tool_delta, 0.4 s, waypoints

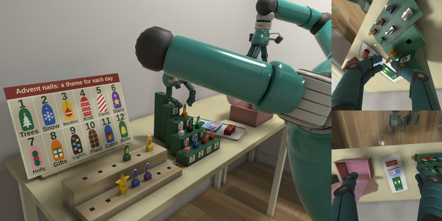R 372 153 1024, 0 100 0, -70 0 -71, 126, tips 0 -75 146, 12 74 147, -12 74 147. L 81 277 921, 38 90 23, -92 38 2, 18, tips 0 18 145, 12 -18 147, -12 -16 146. Base. Camera 449, 1 32 95, 100 -4 0

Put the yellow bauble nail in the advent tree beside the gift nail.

R500500500 L529510456498498501504t500502500i500498500m500497500 B500500500
